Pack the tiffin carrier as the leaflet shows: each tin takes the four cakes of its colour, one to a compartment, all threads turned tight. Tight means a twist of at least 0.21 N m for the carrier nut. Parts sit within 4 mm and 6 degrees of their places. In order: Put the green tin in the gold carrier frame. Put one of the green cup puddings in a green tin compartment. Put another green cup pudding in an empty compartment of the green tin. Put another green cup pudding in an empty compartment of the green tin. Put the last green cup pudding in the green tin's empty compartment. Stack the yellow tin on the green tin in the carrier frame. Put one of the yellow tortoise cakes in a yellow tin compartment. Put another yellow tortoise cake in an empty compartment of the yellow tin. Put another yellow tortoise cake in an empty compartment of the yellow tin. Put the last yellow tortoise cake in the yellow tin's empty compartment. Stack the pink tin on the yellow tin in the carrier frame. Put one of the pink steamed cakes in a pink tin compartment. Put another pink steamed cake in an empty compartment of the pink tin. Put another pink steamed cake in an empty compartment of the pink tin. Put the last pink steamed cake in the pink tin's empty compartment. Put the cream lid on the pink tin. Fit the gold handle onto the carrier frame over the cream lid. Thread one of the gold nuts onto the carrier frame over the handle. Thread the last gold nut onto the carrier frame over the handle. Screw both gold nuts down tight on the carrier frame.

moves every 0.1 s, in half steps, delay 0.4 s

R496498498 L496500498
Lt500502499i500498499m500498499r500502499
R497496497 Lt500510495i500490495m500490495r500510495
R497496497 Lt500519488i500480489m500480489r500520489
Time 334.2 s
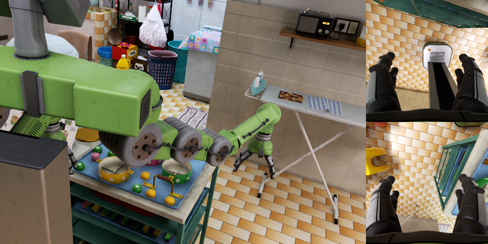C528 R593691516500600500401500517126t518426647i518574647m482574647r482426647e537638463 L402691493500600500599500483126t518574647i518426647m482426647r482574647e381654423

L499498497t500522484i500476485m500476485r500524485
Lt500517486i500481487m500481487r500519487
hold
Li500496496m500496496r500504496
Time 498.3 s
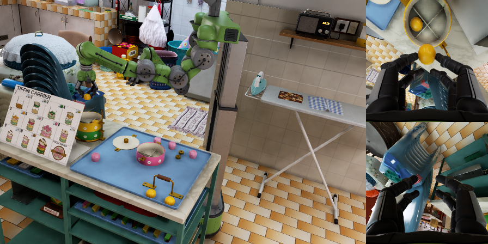C528 R429709772448585508540533414035t518474647i518525646m482525646r482474646e522703758 L390686650494599514408500462031t519523646i518476646m482486644r482515644e468644650

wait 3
L504512502
L503530503
L501558507
L499582506
L500596504
L502598501499498502500
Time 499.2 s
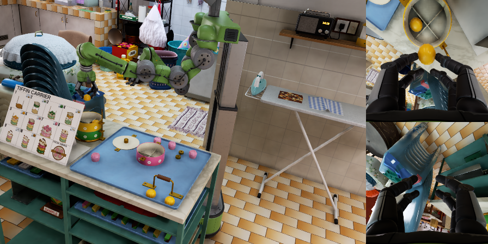C528 R429709772448585508540533414035t518474647i518525646m482525646r482474646e522703758 L390688650494599514408500462031t519523646i518476646m482486644r482515644e468645650

L503584497
L506566496
L504546495
L505534498t500496499i500507498
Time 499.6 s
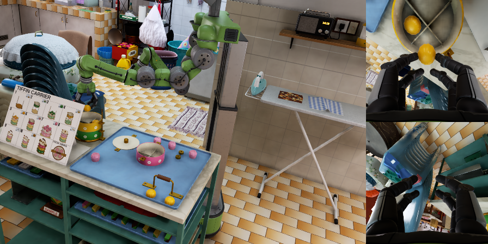C528 R429709772448585508540533414035t518474647i518525646m482525646r482474646e522703758 L390706651495599514408500462031t519523646i518476646m482486644r482515644e469654650

L503516497t500499500i500502500
Lt500501500i500499500r500501500
Lt500501500m500498500r500502500
Lt500502500i500498500m500497500r500503500
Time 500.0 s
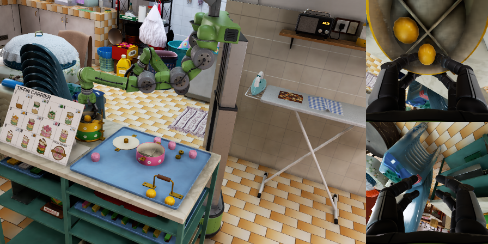C528 R429709772448585508540533414035t518474647i518525646m482525646r482474646e522703758 L390720651494599514408500461031t519523646i518476646m482486644r482515644e471661650

Lt500502500i500498500m500496500r500503500
Lt500505500i500495500m500492501r500508501
Lt500505500i500495500m500489502r500510502
Lt500505500m500490502r500509502
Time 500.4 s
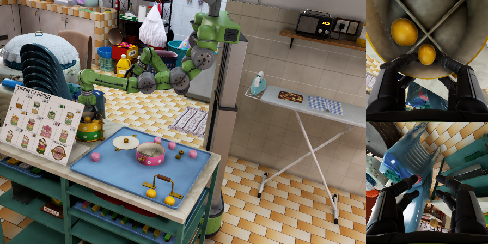C528 R429709772448585508540533414035t518474647i518525646m482525646r482474646e522703758 L390721650494599514408500461035t519525647i518474647m482486644r482516644e471662650

Lt500505500i500495500m500493501r500506501
Lt500506501r500505501
Lt500506501i500495500m500498500r500504501
Lt500507501i500494500r500504501
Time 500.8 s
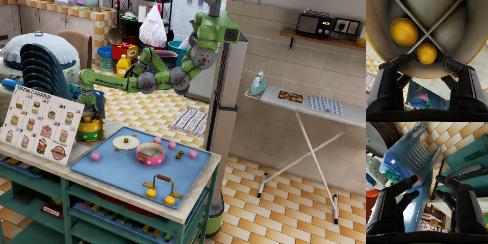C528 R429709772448585508540533414035t518474647i518525646m482525646r482474646e522703758 L390721650494599514408500461039t518527646i518472647m482476646r482524645e471662650

Lt500507501
Lt500508501i500493500m500499500
Li500492500r500502500
Lt501509501
Li500491500
L503490499t501510501
L503480499i500490501
L503456499t501510502i500490501
L503432499t501510501i500488500m500497500r500505500
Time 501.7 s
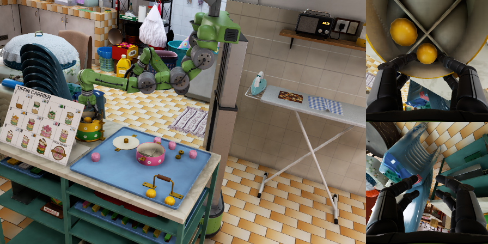C528 R429709772448585508540533414035t518474647i518525646m482525646r482474646e522703758 L390721651494599514408500462041t518528646i518471646m482470646r482530647e471661650

L503402499t500501500
L507384494t499495499i500502499r500505499
L519382478501488498500t499493499i500507500
L536398457501476498500i500508500r500499500
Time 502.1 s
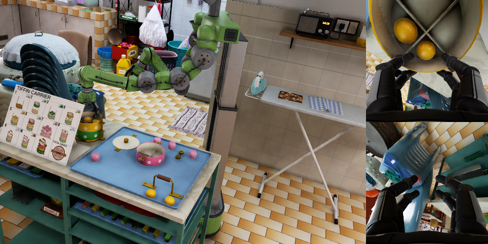C528 R429709772448585508540533414035t518474647i518525646m482525646r482474646e522703758 L390715651494599513408499462058t519538647i518464647m482470646r482530647e471660650

Re497502501 L558434429501464498500e537480470
L574468406501454498500
L584490395502446496500
Re497502501 L582498394502446496500e562510464
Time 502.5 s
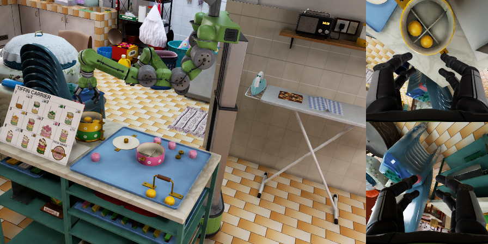C528 R429709772448585508540533414035t518474647i518525646m482525646r482474646e522703758 L392692647492599513410499456055t518534647i518464646m482468646r482535646e471652649

L581506396499446497500e560506468
L581512396499446497500e557514470
L583520397501446498500e550524470
L580528398501448498500e548528471
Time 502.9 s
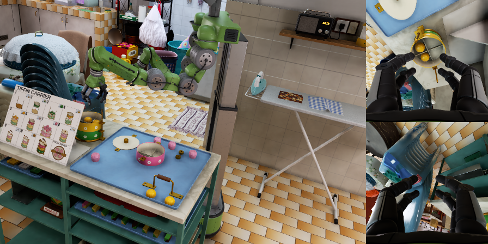C528 R429709772448585508540533414035t518474647i518525646m482525646r482474646e522703758 L407685628488599510431499428050t518533646i518467646m482468646r482533647e482652642

L580532398499448497500
L580532398499446497500
L579532399499448497500
L579530399501448498500
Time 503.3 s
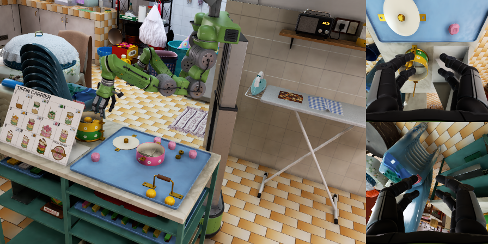C528 R429709772448585508540533414035t518474647i518525646m482525646r482474646e522703759 L424689606485599506463500407050t518533646i518467646m482468646r482533647e495656636

L579530399501448498500
L579528399498448499500
L578528399498448499500
L578528399498448499500
